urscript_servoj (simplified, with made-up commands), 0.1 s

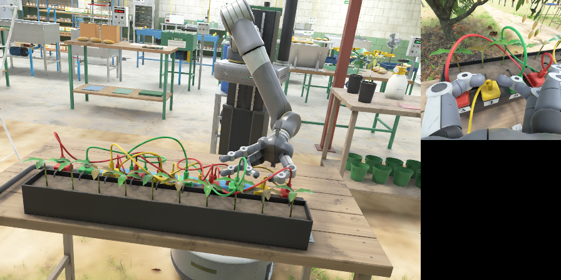R joints -10 71 33 101 53 -86 81, 720 325 136, 94 4 -34, 4 -100 -1, 24, tips 0 -24 157, 30 122 159, 0 23 160, -30 125 157. Torso joints 875. Base. Camera 1640 534 572, -87 -36 -34, -41 91 9
servoj([-0.1781, 1.2445, 0.5825, 1.7586, 0.9312, -1.5070, 1.4078])
rq_move(215)
set_thumb([0.000, -0.024, 0.157])
set_index([0.030, 0.122, 0.159])
set_middle([0.000, 0.023, 0.160])
set_ring([-0.030, 0.125, 0.157])
set_torso([0.875])
set_base([0.000, 0.000, 0.0000])

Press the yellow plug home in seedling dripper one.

servoj([-0.1715, 1.2362, 0.5719, 1.7629, 0.8848, -1.4759, 1.3942])
rq_move(214)
set_thumb([0.000, -0.024, 0.159])
set_index([0.030, 0.126, 0.156])
set_ring([-0.030, 0.124, 0.157])
set_base([0.000, 0.000, 0.0006])
